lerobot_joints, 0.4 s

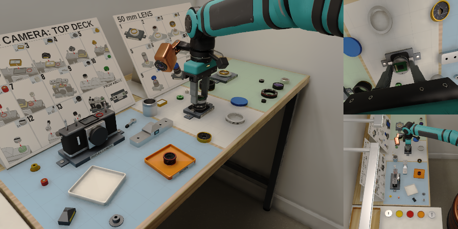R joints 32 19 87 0 73 -31, 724 -413 50, 0 0 -100, 2 100 0, 45. Camera 305 229 419, 56 -67 -49, -77 -64 -1
{"j1.pos": 31.9, "j2.pos": 19.1, "j3.pos": 87.0, "j4.pos": 0.0, "j5.pos": 73.4, "j6.pos": -31.0, "grip.pos": 41}

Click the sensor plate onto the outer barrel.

{"j1.pos": 31.9, "j2.pos": 19.0, "j3.pos": 86.9, "j4.pos": 0.1, "j5.pos": 73.7, "j6.pos": -31.0, "grip.pos": 56}
